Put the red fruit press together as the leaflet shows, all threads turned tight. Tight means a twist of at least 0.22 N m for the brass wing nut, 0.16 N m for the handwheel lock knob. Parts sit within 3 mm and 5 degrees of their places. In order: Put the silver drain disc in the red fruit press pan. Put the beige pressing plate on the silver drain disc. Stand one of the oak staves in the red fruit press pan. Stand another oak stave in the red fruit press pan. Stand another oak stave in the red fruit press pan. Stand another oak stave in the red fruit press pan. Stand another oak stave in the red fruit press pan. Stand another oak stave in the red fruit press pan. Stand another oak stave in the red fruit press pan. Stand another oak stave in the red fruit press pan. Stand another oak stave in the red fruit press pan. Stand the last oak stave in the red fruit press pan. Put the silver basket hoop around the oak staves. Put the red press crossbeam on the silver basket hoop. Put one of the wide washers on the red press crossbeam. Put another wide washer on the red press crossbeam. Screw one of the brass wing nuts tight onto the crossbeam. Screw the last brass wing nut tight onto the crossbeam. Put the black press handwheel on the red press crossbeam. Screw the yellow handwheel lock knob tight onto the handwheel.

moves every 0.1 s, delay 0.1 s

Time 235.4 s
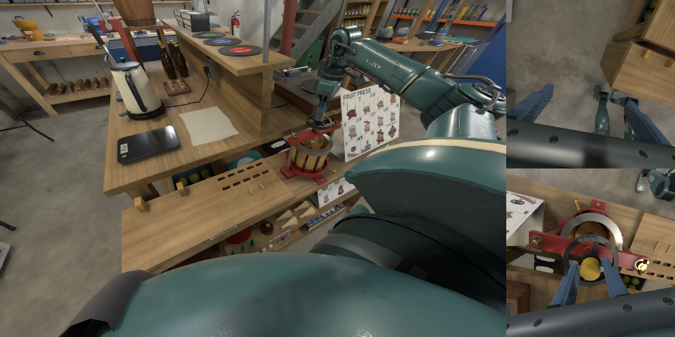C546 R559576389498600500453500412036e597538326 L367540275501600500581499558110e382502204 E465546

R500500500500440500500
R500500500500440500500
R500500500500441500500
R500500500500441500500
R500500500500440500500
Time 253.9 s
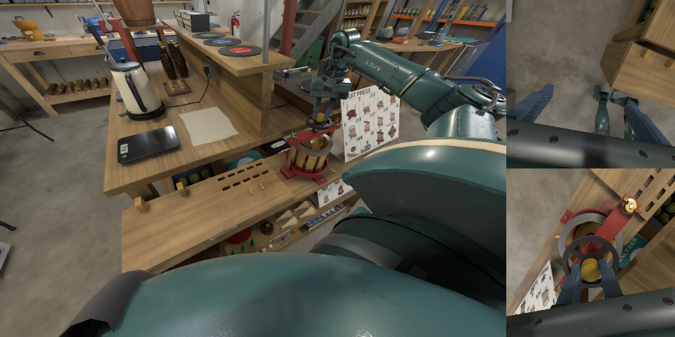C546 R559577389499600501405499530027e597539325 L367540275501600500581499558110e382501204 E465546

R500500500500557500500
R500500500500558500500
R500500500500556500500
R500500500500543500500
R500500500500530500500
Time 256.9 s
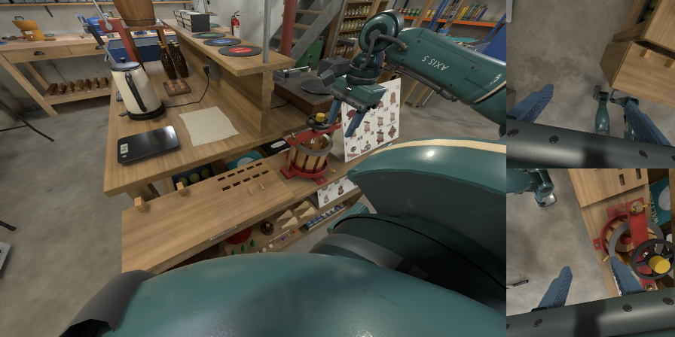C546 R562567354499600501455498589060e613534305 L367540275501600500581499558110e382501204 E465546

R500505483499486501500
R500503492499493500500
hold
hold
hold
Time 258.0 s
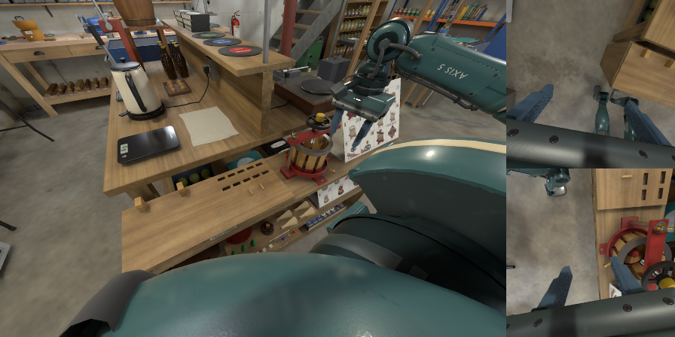C546 R562569347499600500439499579060e616533298 L367540275501600500581499558110e382501204 E465546

done
